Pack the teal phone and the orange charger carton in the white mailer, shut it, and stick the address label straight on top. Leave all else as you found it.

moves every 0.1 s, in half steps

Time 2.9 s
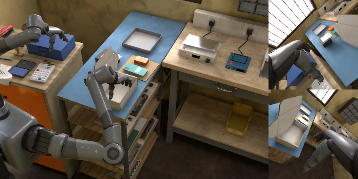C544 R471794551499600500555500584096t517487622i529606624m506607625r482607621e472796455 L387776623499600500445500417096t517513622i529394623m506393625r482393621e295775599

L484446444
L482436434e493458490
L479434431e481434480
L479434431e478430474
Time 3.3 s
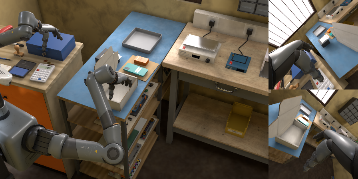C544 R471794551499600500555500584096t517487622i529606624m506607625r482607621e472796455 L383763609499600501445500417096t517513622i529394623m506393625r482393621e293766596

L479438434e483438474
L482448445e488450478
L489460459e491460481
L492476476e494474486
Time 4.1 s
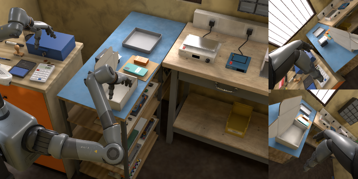C544 R471794551499600500555500584096t517487622i529606624m506607625r482607621e472796455 L379752598499600501445500417096t517513622i529394623m506393625r482393621e290753590

B500500498
B500500491
B500500482
B500500471
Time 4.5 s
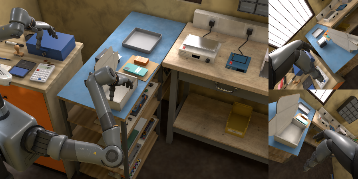C544 R473794546499600500558500582096t517487622i529606623m506607625r482607621e471796452 L383752596499600500442500419096t517513622i529394623m506393625r482393621e293753592

R503500497 L504500498 B500500463
L503500497500502500500 B500500455
L503498497 B500500449
R500500497 B500500443
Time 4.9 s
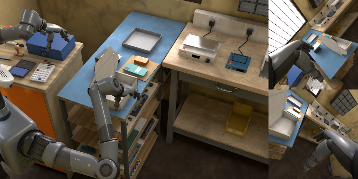C544 R482794527499600500569500573096t517487622i529606624m506607625r482607621e467796435 L400752589499600500430500428096t517513622i529394623m506393625r482393621e308753597

B500500437
B500500431
B500500426
B500500422
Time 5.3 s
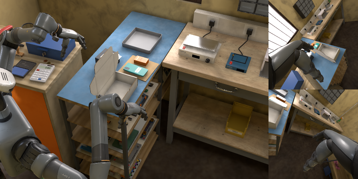C544 R489794497499600501582500557096t517487622i529606623m506607625r482607621e455796411 L422752575499600501417500444096t517513622i529394623m506393625r482393621e332753602

B500500419
B500500418
R499498499 B500500417
L500500497 B500500418
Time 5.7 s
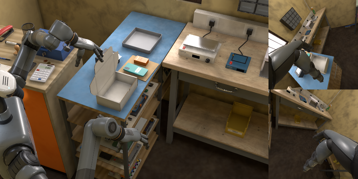C544 R488794460500600501594500535096t517487622i529606623m506607625r482607621e435796386 L443752553499600501406500466096t517513622i529394623m506393625r482393621e362753601

R499500499 B500500418
B500500421
L499500501 B500500424
B500500428
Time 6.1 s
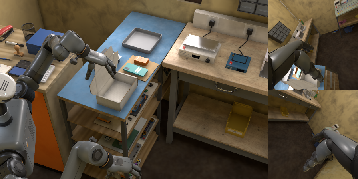C544 R480794426500600501599500512096t517487622i529606623m506607625r482607621e410796366 L457752527500600501401500489096t517513622i529394623m506393625r482393621e391753592

B500500433
B500500440
R500498503 B500500447
B500500454
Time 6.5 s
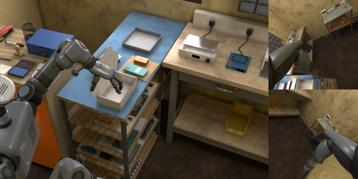C544 R468794403500600501600500494096t517487622i529606623m506607625r482607621e388796356 L464752506500600501400500507096t517513622i529394623m506393625r482393621e411753581

R500500503 B500500461
L499500504 B500500469
B500500478
R501500501 B500500487
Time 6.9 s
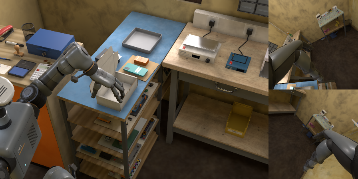C544 R461794393500600501599500486096t517487622i529606624m506607625r482607621e375796352 L465752495500600501401500516096t517513622i529394623m506393625r482393621e421753574

R502500504 L500500503 B501500495
B506500500
B515500501
B525500501
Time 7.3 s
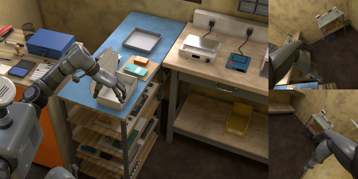C544 R464793392501600501599499485096t517487622i529606624m506607625r482607621e377796351 L468752495501600501401500516096t517513622i529394623m506393625r482393621e424753573

B535500500
B544500500
B552500500
R503500500 B558500500
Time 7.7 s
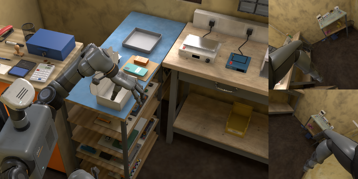C544 R485794389500600501599500485096t517487622i529606624m506607625r482607621e395796349 L489752492500600501401500516096t517513622i529394623m506393625r482393621e442753571

B562500500
L503500500 B565500499
B567500499
B568500499
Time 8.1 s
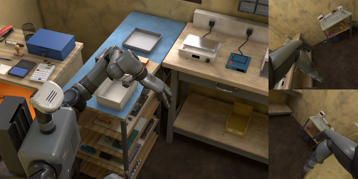C544 R514794384500600501599500485096t517487622i529606623m506607625r482607621e423796344 L518752487500600501401500516096t517513622i529394623m506393625r482393621e470753566

B566500500
B562500500
B558500500
B552500499
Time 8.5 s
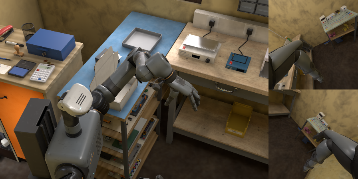C544 R540794380500600501599500485096t517487622i529606623m506607625r482607621e451796340 L545752483500600501401500516096t517513622i529394623m506393625r482393621e498753562

B544500499
B536500500
B527500500
B517500500
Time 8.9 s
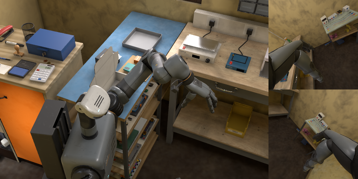C544 R555794378500600501599500485096t517487622i529606623m506607625r482607621e467796338 L560753481500600501401499516096t517513622i529394623m506393625r482393621e514753559

hold
B501500503
B499500509
B499500517
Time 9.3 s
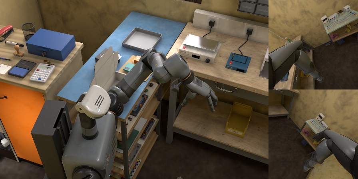C544 R556794379500600501599500486096t517487622i529606623m506607625r482607621e469796338 L559752482500600501401500515096t517513622i529394623m506393625r482393621e515753560

B500500524
L503502503500498500500 B501500530
R503500503 B500500536
L499500501 B500500541
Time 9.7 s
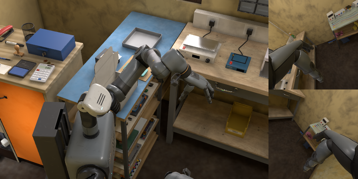C544 R564794392500600501600500496096t517487622i529606623m506607625r482607621e480796341 L557752494500600501400500505096t517513622i529394623m506393625r482393621e507753566

L497498503 B500500547
B500500552
B500500557
R500500503 B500500561
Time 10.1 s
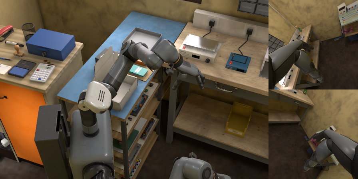C544 R574794413500600501599500512096t517487622i529606623m506607625r482607621e499796349 L551752513500600501401500488096t517513622i529394623m506393625r482393621e490753576

L499500501 B500500566
B500500570
B500500574
B500500577
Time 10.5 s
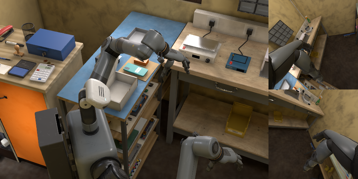C544 R582794444500600501594500533096t517487622i529606623m506607625r482607621e522796365 L538752537500600501405500468096t517513622i529394623m506393625r482393621e466753585

B500500580
B500500582
B500500584
B500500585
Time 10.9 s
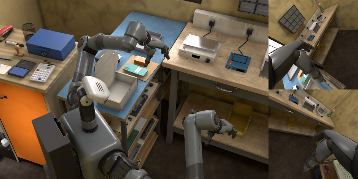C544 R583794480499600501583500555096t517487622i529606623m506607625r482607621e544796388 L517752559499600501416500445096t517513622i529394623m506393625r482393621e436753588

B500500586
B500500586
B500500585
B500500585
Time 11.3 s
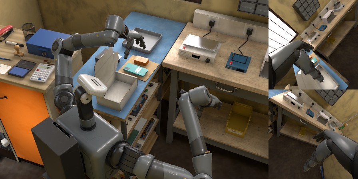C544 R574794517499600500567500575096t517487622i529606623m506607625r482607621e560796418 L490752577499600501433500426096t517513622i529394623m506393625r482393621e404753584

B500500584
B500500581
B500500579
B500500576
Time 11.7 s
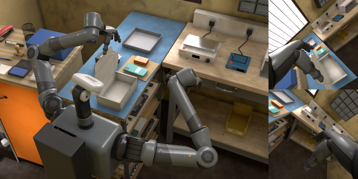C544 R560794545499600500549500587096t517487622i529606623m506607625r482607621e567796450 L465752586499600500451500413096t517513622i529394623m506393625r482393621e376753572

B500500572
B500500568
B500500564
B500500560
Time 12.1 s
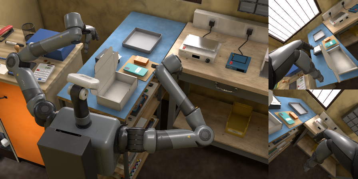C544 R538794572499600500527500596096t517487622i529606623m506607625r482607621e568796478 L436752589499600500472500404096t517513622i529394623m506393625r482393621e355753557

B500500555
B500500549
R501500499 B500500544
B500500538
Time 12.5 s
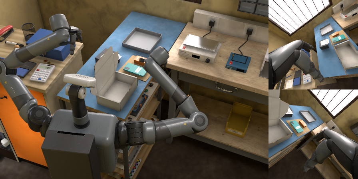C544 R521794585499600500513500599096t517487622i529606623m506607625r482607621e564796497 L418752587499600500486500401096t517513622i529394623m506393625r482393621e342753543

B500500532
R501500499 L503500500 B500500525
B500500519
B500500513
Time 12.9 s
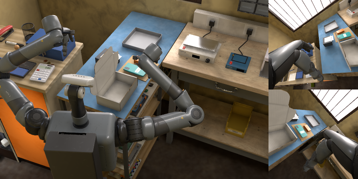C544 R512794591499600500506500600096t517487622i529606623m506607625r482607621e561796508 L410752586499600500494500400096t517513622i529394623m506393625r482393621e336753536

R503500500 B500500506
hold
R501500499
hold
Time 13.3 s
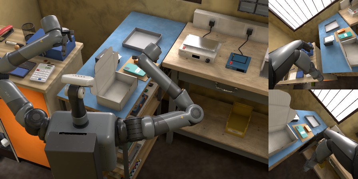C544 R512794591499600500505500600096t517487622i529606623m506607625r482607621e561796509 L409752586499600500494500400096t517513622i529394623m506393625r482393621e335753534

hold
hold
R492516526501506501500t500503501i500497501m500497500r500497500
R484536553502512504500t500508502i499492501m500491500r501491500
R476552582502518504500t500504501i500496501m500499500r500494500
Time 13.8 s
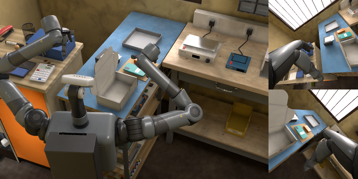C544 R510797596498600500510500600096t517490623i529602625m506603625r482603621e559797512 L409752585499600500494500400096t517513622i529394623m506393625r482393621e335753535

R470562597503522506500t500518503i499492502m500494500r500495500
R469568605505524507500t500504500i500497500r500498500
R467568606505524507500i500496500r500497500
R467568606505524507500m500497500
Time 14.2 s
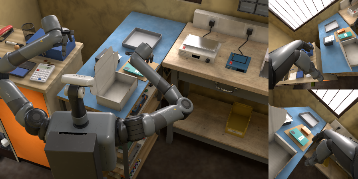C544 R504811619493600502527500596081t517499624i528596625m506598625r483598621e549802527 L409752586499600500494500400096t517513622i529394623m506393625r482393621e335753535

R467568606505524507500t500511501i500496501m500495500r500498500
R467568603505524507500t500499500i500500499m500499500
R468564599505522507500i500501499
R475550580506518505500t500494499
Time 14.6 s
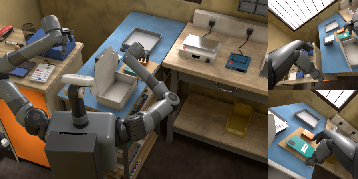C544 R496826641488599505543501590079t517500624i528594625m506596625r483596621e534807540 L409752586499600500494500400096t517513622i529394623m506393625r482393621e335753535

R482536557504514504500
R491520530503508503500
R498506511
hold
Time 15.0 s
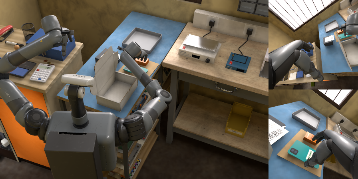C544 R494831649487599507549501587082t517498624i528596624m506596625r483596621e527807545 L409752586499600500494500400096t517513622i529394623m506393625r482393621e335753535

hold
hold
R499518501e503502497
R499536501
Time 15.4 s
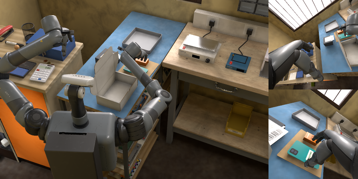C544 R494832650486599508549500587082t517498624i528596624m506596625r483596621e527807545 L409752586499600500494500400096t517513622i529394623m506393625r482393621e335753535

R499544501
R496542502
R496540502
R497534500
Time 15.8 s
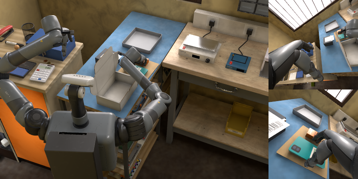C544 R493842650486599507549500587082t517498624i528596624m506596625r483596621e527811544 L409752586499600500494500400096t517513622i529394623m506393625r482393621e335753535

R499520499
R500508500
hold
hold
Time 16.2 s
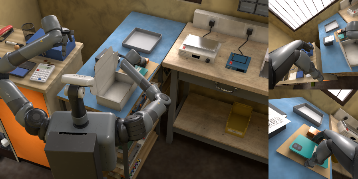C544 R493845650486599507549500587082t517498624i528596624m506596625r483596621e526812543 L409752586499600500494500400096t517513622i529394623m506393625r482393621e335753535

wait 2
Rt500502500i500496500m500497500r500497500
Rt500508500i499490500m500492500r501492500
Rt500511500i499487500m500488500r501488500
Rt500511500i499494500m500488500r501488500
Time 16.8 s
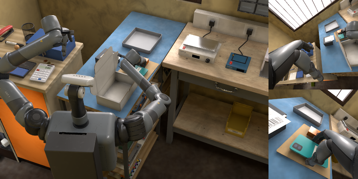C544 R493844650486599507549500587067t517504624i527587624m506587625r484587621e526812543 L409752586499600500494500400096t517513622i529394623m506393625r482393621e335753535

Rt500497500i500499500m500495500r500495500
Rt500505500i500497500m500501499r500501500
Rt500516500i499492500m500500499r500499500
Rt501526499i499488500m500497500
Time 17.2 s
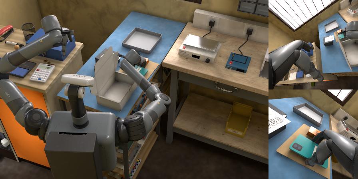C544 R493844650486599507549500587066t517504624i527586624m506587624r484587621e526812543 L409752586499600500494500400096t517513622i529394623m506393625r482393621e335753535

Rt501525499i499487500m500494500
Rt501524498i499485499m500493499r500497500
R500496500m500493499
R501482499
R501464496500498500500t502524498
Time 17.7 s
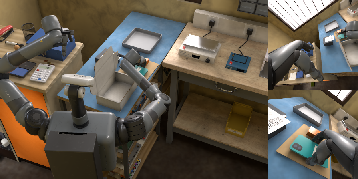C544 R493844650486599507549500587065t516505624i527586625m506587624r484587621e527812543 L409752586499600500494500400096t517513622i529394623m506393625r482393621e335753535

R507450490500484500500
R512440481500468500500
R513434468500456500500e550472478
R510434457500448500500
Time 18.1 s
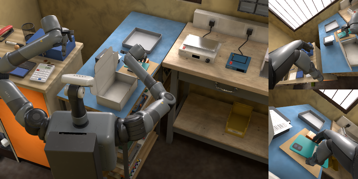C544 R495831646485599505530500595065t516505624i527586625m506587624r484587621e534808541 L409752586499600500494500400096t517513622i529394623m506393625r482393621e335753535

R501450455499446501500
R491472454499446501500
R481486450499446501500
R477490446499444501500
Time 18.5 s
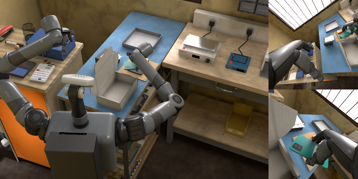C544 R494824635485599499489500599065t516505624i527586625m506587624r484587621e542805534 L409752586499600500494500400096t517513622i529394623m506393625r482393621e335753535

R475492442500444500500
R474492440499444499500
R469494442497446500500
R461498442497446500500
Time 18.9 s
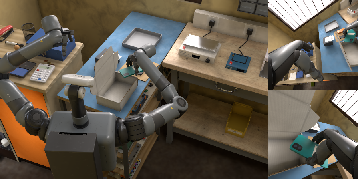C544 R488822622487599493450500586065t516505624i527586625m506587624r484587621e546806530 L409752586499600500494500400096t517513622i529394623m506393625r482393621e335753535

R448502435499446501500t503524498
R436504430499448501500
R431506430497450500500
R433508437497454500500
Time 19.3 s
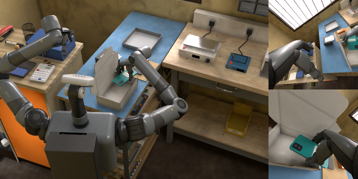C544 R476823608491599488420500560065t517505624i527586625m506587624r484587621e545808530 L409752586499600500494500400096t517513622i529394623m506393625r482393621e335753535

R446508453497464500500
R462506465499474501500
R479502481499486501500
hold
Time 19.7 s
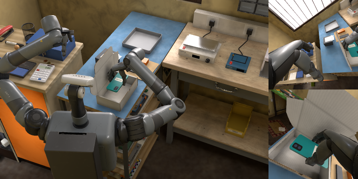C544 R467825600493599486410500543065t517505624i527586625m506587624r484587621e543809532 L409752586499600500494500400096t517513622i529394623m506393625r482393621e335753535

R499498499
R499498499500500500500
hold
hold
R501524499
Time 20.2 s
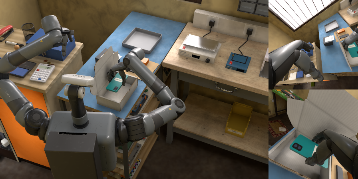C544 R467825600493599486410500543065t517505624i527586625m506587624r484587621e543809532 L409752586499600500494500400096t517513622i529394623m506393625r482393621e335753535

R501550499
R500568497
R500570497e505522483
R500560494
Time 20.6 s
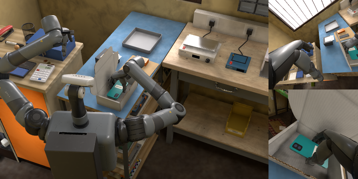C544 R467840599493599486410500543065t517505624i527586625m506587624r484587621e543814529 L409752586499600500494500400096t517513622i529394623m506393625r482393621e335753535

R500542497
R500530497
R501522499
R500512500
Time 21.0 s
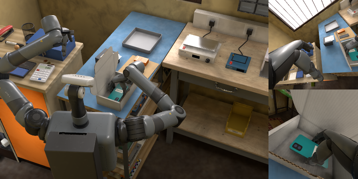C544 R467845599493599486410499543065t517505624i527586625m506586624r484586621e544817527 L409752586499600500494500400096t517513622i529394623m506393625r482393621e335753535

hold
hold
hold
R500500500500500500500
hold
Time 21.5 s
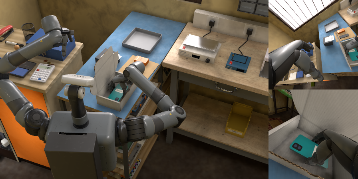C544 R467845599492599487410498543065t517505624i527586625m506586624r484586621e544817526 L409752586499600500494500400096t517513622i529394623m506393625r482393621e335753535

hold
hold
R500498500500500500500
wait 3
R500500500t501517500i499490500m500496500r500498500
R500502500499500499500t500505500i500497500m500499500r500499500
R500504500497500497500t500499500i500501500m500501500r500501500
Rt500499500i500501500m500502500r500502500
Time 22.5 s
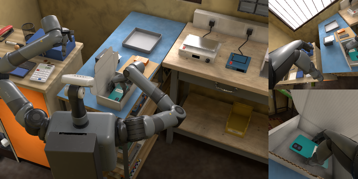C544 R467845599493599486410499543067t517503624i527586625m506586624r484586621e544817527 L409752586499600500494500400096t517513622i529394623m506393625r482393621e335753535

Rt500499500i500502500m500503500r500503500
Rt500499500i500503500m500503500r500504500
Rt500495500i501507500m500508500r499508500
Rt500496500m500508501r499508500
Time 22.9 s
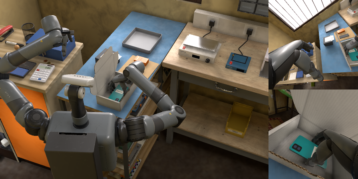C544 R467845599493599486410499543073t517501624i528590625m506589624r484590621e544817527 L409752586499600500494500400096t517513622i529394623m506393625r482393621e335753535

Rt500499500m500508501r499508500
Ri500501500m500506501
Rr500499500
R500504500
